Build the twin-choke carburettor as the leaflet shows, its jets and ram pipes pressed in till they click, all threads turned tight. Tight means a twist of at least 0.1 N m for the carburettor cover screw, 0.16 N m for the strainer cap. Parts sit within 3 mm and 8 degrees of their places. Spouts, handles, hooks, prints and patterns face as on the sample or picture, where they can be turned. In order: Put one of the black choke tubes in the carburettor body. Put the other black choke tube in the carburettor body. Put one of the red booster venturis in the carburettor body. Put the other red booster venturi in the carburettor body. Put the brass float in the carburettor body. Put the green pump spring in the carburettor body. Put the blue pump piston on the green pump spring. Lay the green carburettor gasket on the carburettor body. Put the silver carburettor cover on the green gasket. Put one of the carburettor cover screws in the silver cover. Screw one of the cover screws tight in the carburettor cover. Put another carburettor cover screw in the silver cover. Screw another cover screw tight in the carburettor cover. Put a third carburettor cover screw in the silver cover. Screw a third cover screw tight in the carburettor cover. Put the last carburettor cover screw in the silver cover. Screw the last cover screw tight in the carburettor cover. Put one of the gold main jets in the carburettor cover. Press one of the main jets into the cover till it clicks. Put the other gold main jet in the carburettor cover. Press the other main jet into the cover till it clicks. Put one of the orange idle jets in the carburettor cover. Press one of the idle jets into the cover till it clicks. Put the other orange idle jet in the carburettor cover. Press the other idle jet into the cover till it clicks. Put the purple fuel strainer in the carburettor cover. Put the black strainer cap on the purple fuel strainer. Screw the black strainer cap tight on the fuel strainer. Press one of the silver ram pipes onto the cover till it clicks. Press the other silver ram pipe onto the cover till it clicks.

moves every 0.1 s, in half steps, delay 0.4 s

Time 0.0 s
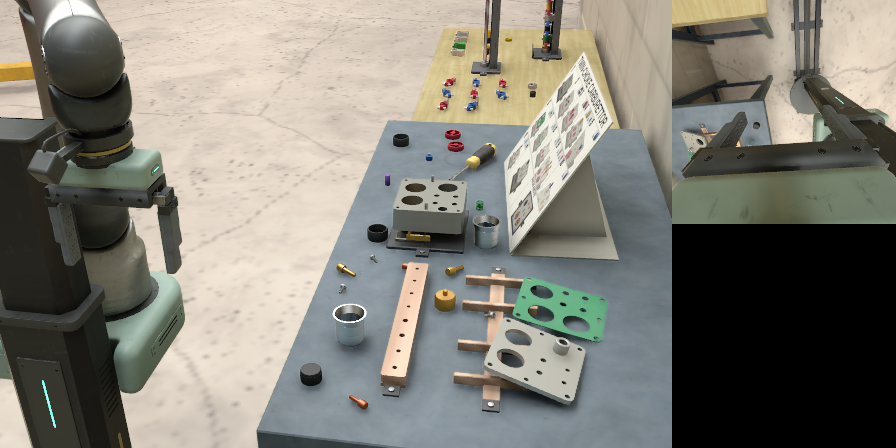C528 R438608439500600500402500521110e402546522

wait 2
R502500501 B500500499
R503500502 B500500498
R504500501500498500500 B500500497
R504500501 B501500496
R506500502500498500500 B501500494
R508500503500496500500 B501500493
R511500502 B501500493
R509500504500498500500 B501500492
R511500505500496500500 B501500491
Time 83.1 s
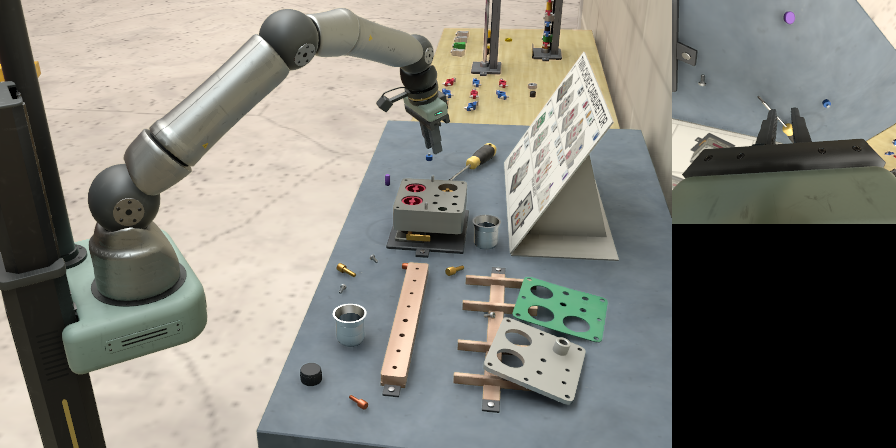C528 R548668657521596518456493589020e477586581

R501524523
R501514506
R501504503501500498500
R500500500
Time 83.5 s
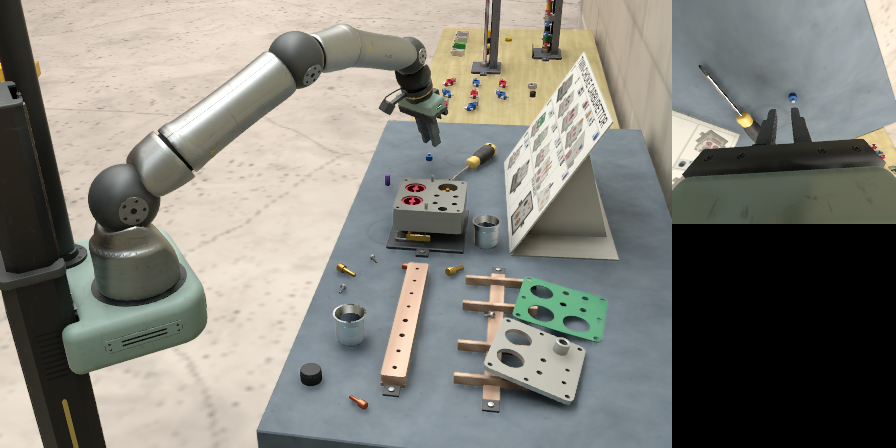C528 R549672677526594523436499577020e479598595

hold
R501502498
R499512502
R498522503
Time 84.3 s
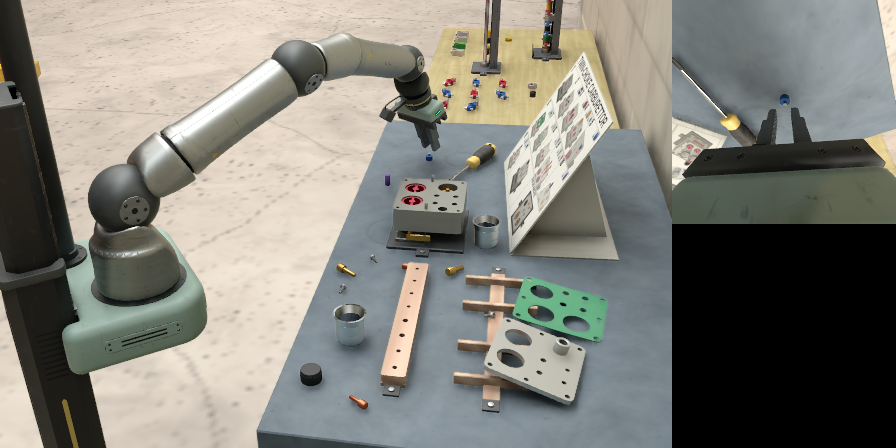C528 R549678681527593524434500575020e479602597

hold
R498502499
R500500500500500500480
hold
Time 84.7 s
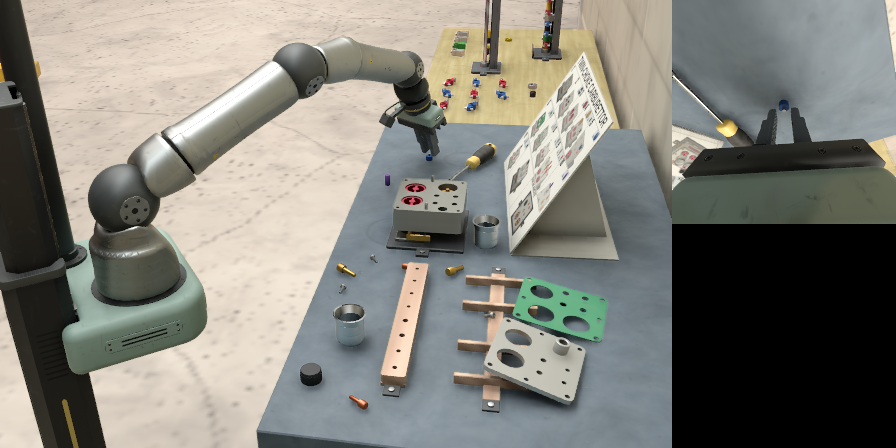C528 R549680681527593524434500575020e479603597

R500500500
hold
hold
hold
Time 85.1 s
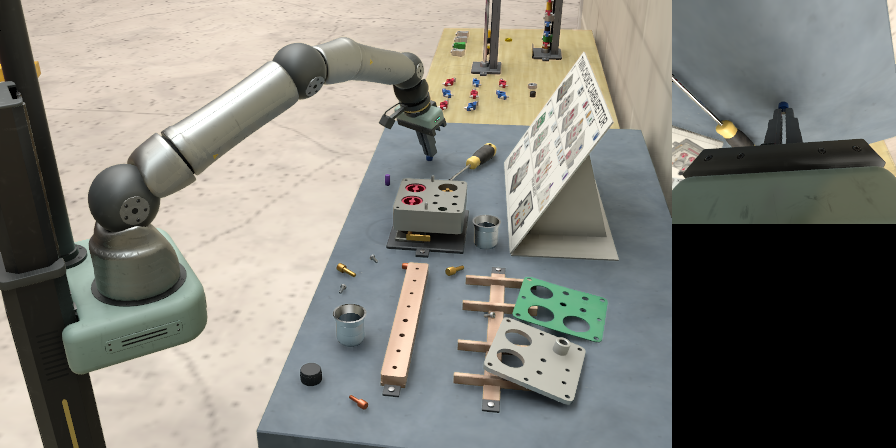C528 R549681681527593524434500575004e479603597

R500488500
R499472497
R499458480
R499452458
R498456431e501438438
R497468411
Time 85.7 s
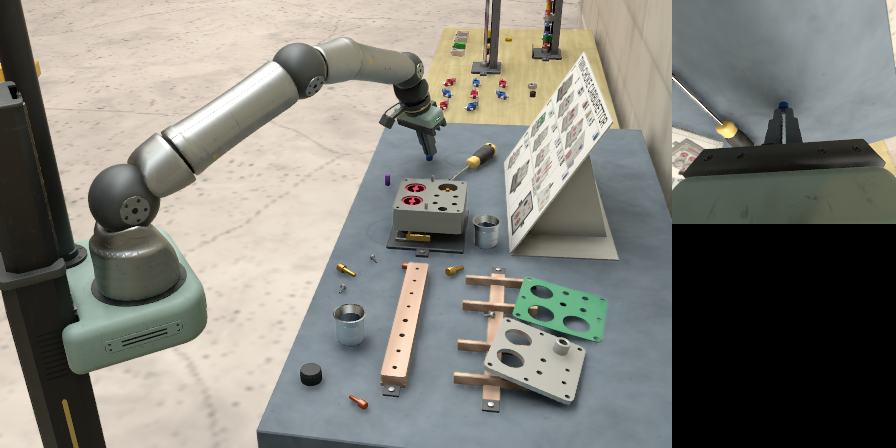C528 R549680681527593524434500575004e479603597

R497474404
R496474403
R496474403
R499474402
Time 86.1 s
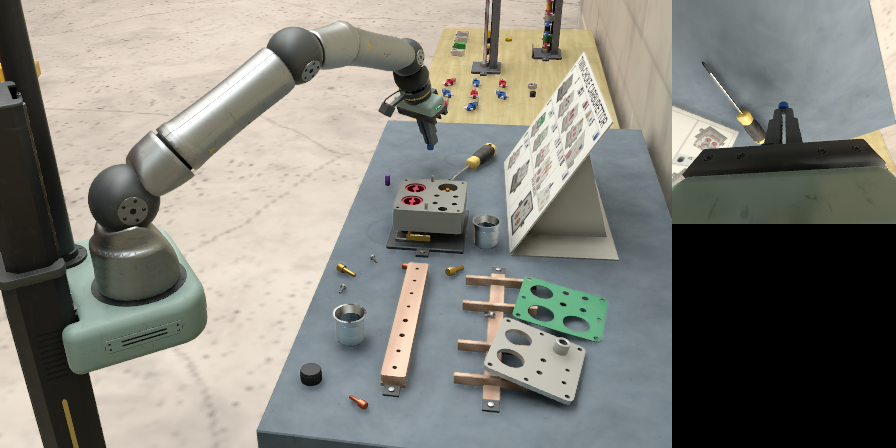C528 R548671672527593524434500575004e478593589

R497476404
R497476404
R497474404
R497474404
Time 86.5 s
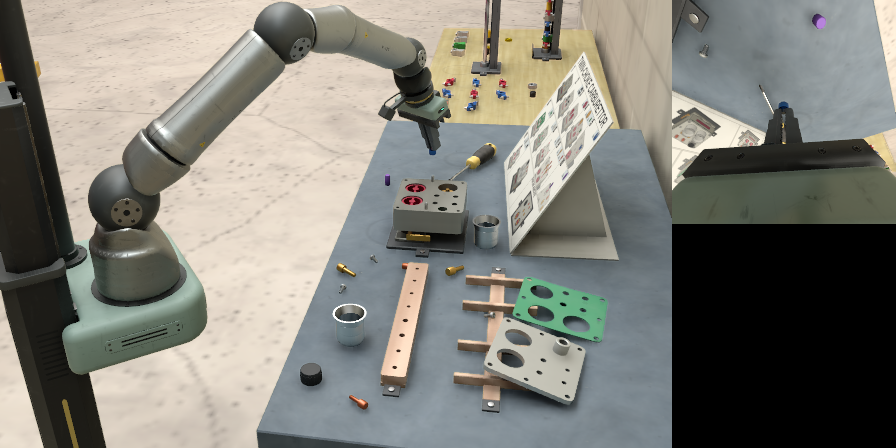C528 R547665650528593524434500575004e475579572

R497474404e474472434
R497474404
R497476404
R496476406
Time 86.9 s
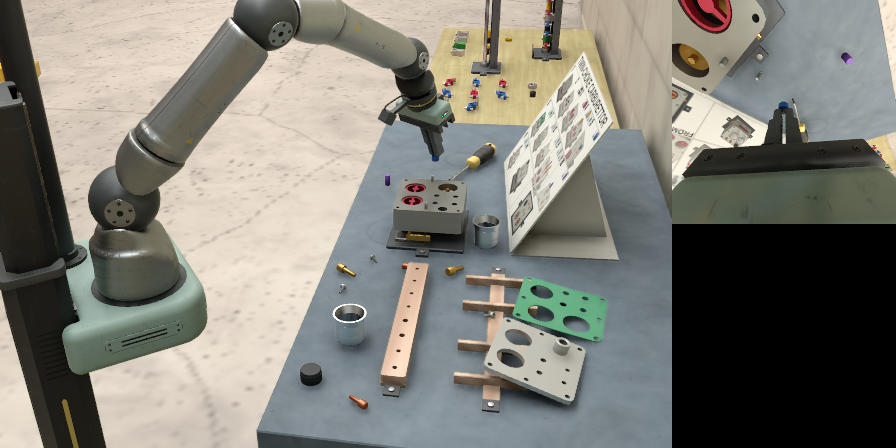C528 R546659629527593524434500575004e469569558

R497474404
R499476402
R497482404
R497496411
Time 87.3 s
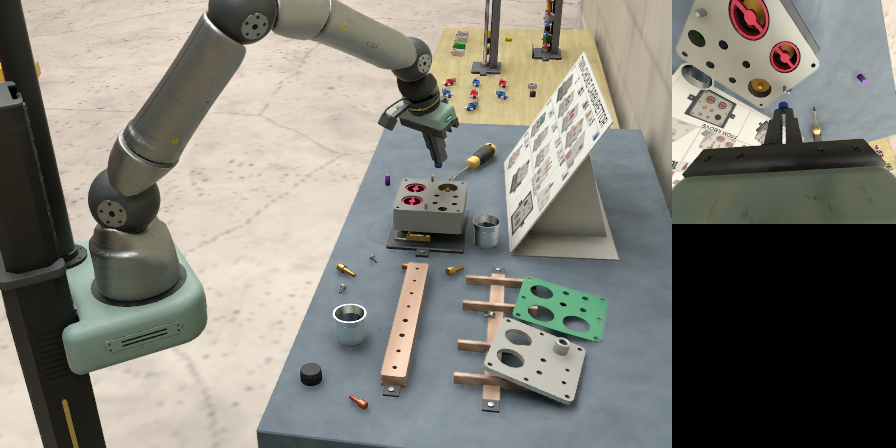C528 R545653608527593524434500575004e462563544

R498530443
R500560476
R501558496
R500538500
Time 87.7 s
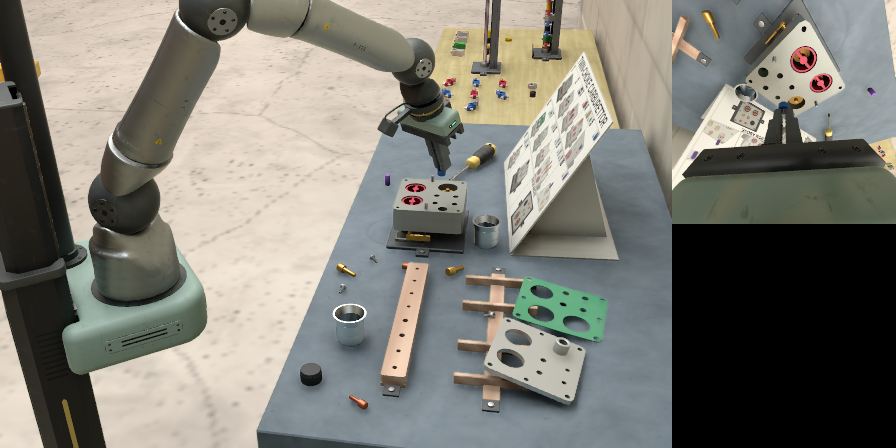C528 R544648586527593524434500575004e454559534

R500516500
hold
hold
hold
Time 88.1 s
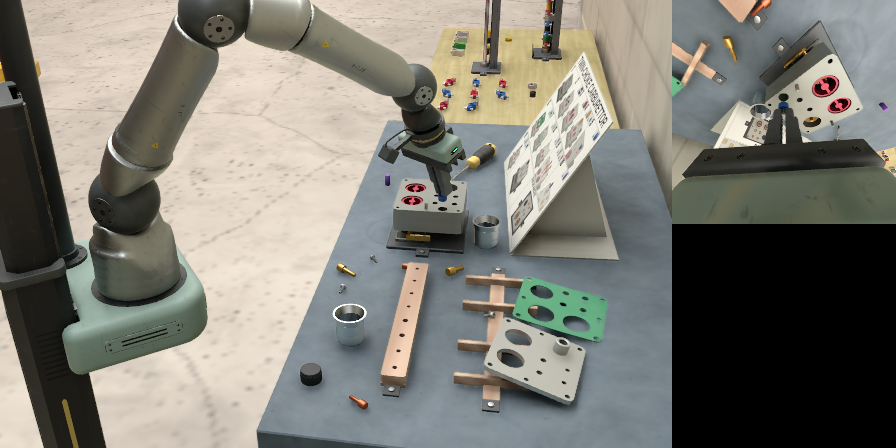C528 R544658578527593524434500575004e456560530

R500502500
R500506500e506504495
R502508501e506506495
R500508500e506504499
R500508500e504502501
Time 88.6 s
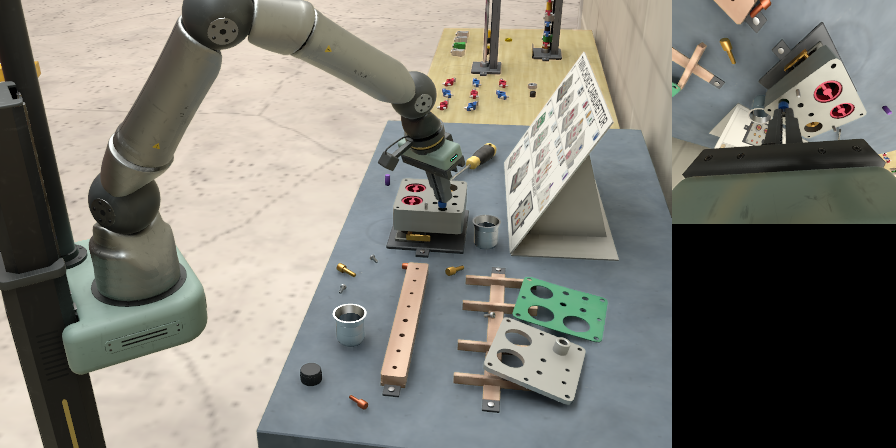C528 R544660578527593524434500575004e457561530

R500510500e504502501
Re503502499
hold
hold
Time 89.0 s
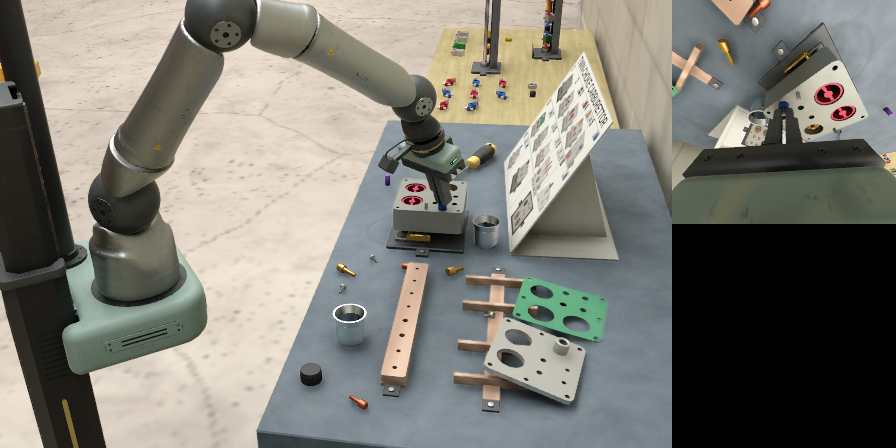C528 R544662579527593524434500575004e458562530

R500502500
R500506500
R500506500
R500504500500500500510
R500502500500500500508
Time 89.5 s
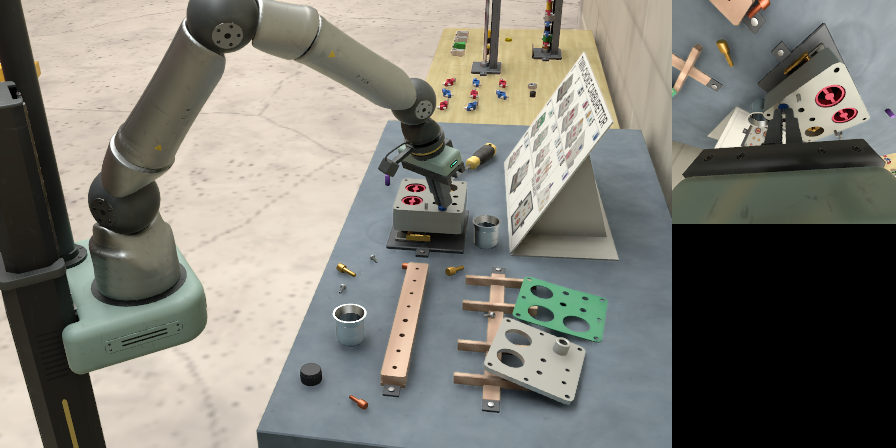C528 R544663579527593524434500575004e458562530

R500502500
hold
hold
hold
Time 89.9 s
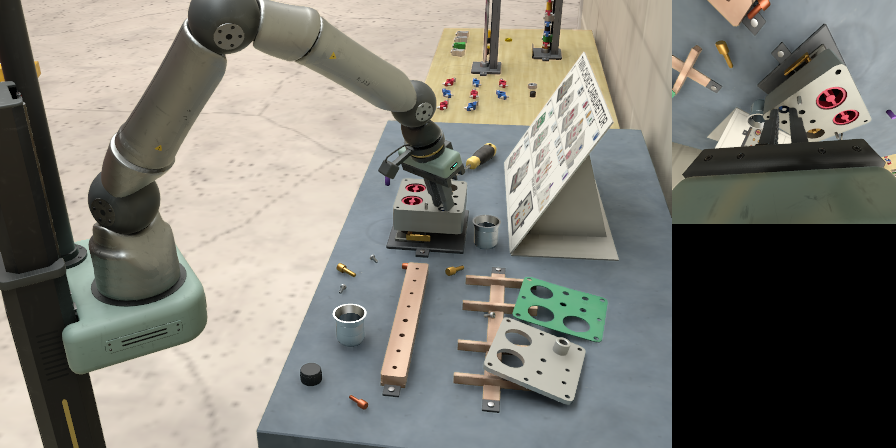C528 R544664578527593524434500575013e459562530

hold
R500486500
R501474498499498502500
R508468484495494504500
R519474465491488506517
R532494442490486508500
R543514425490484508500
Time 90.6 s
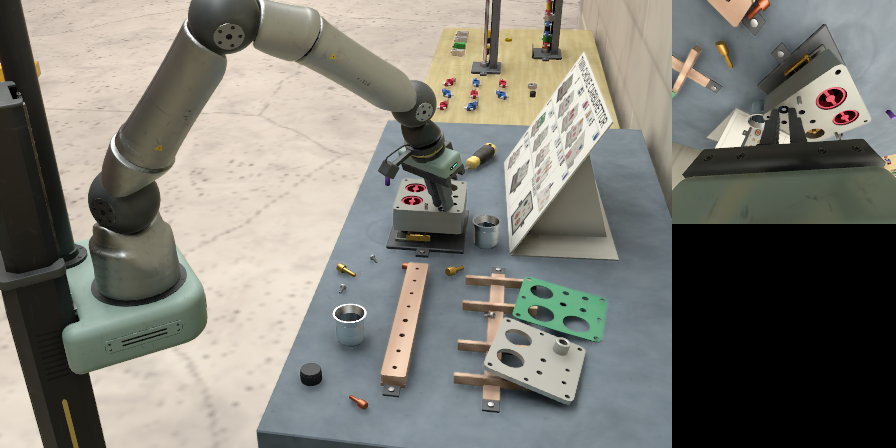C528 R544663579527593524434500575012e458562530

R549524417490484508500
R549524417490484508500
R549524417490484508500
R549524417490484508500e544556472
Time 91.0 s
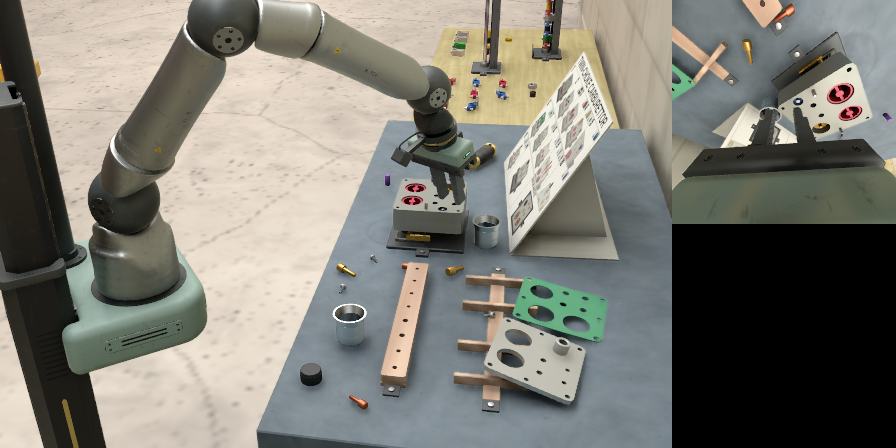C528 R548658571521596520428501570029e460564527

R549524417490484508500e544558474
R548524419492486509500e544560482
R549524420492484509500e547566488
R549524420492484509500e547572495
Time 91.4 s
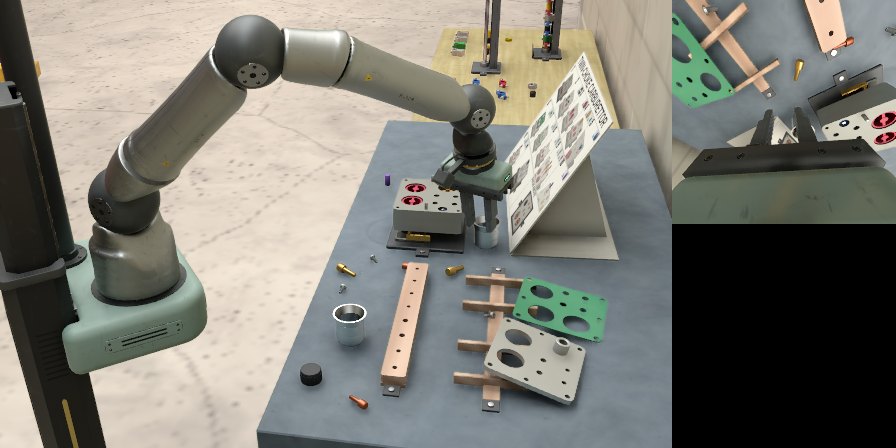C528 R559663553513598516420501560029e469574520

R549524417492484509500e549580502
R547522421492484509500e551588510
R543520430493486507500
R538518441494488505500
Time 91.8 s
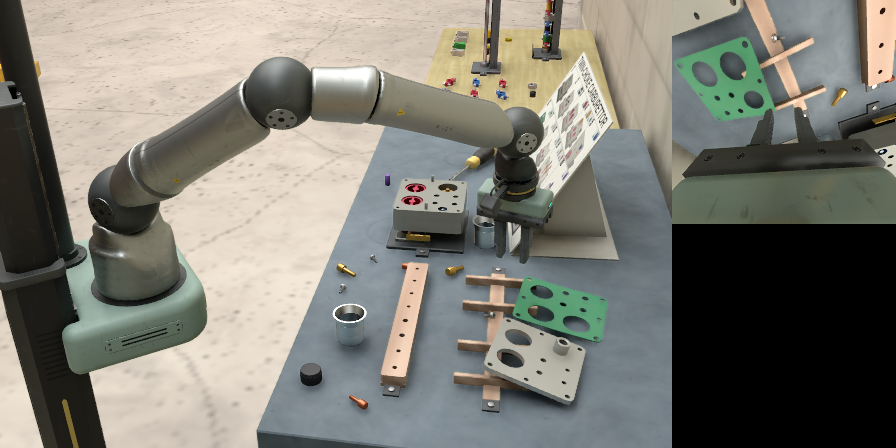C528 R569668534504599510413499550029e480588515

R524520461495492504500
R512524482
R504514493
hold
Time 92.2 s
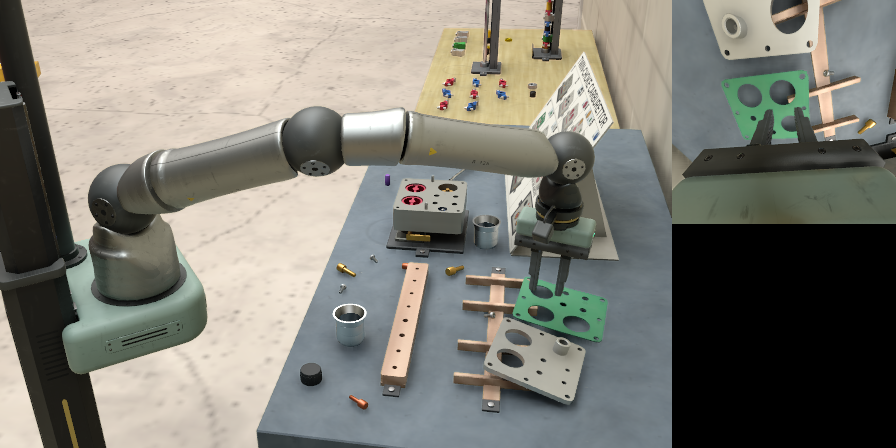C528 R579673517496600505408495539029e491607517

R500500500
hold
hold
R500508500
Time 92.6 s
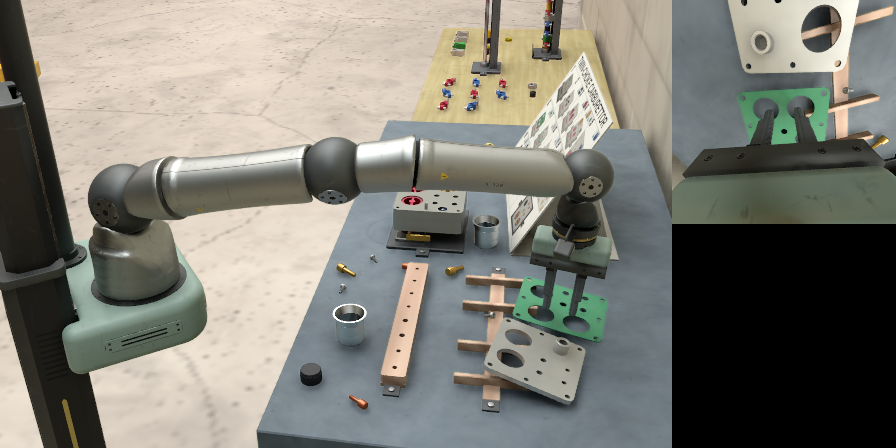C528 R582678511494600503407493536029e496619521

R500518500
R499522502
R499520502
R500512500
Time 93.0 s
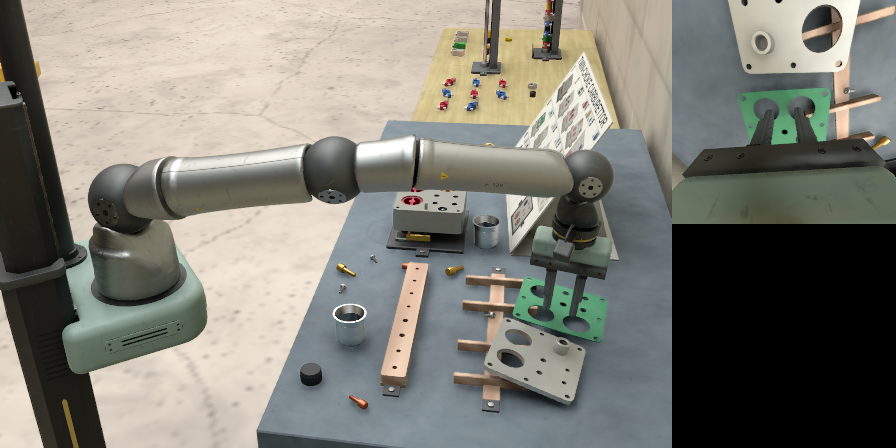C528 R582678511494600503407494536029e495618521

hold
hold
R500500500498500499482
hold
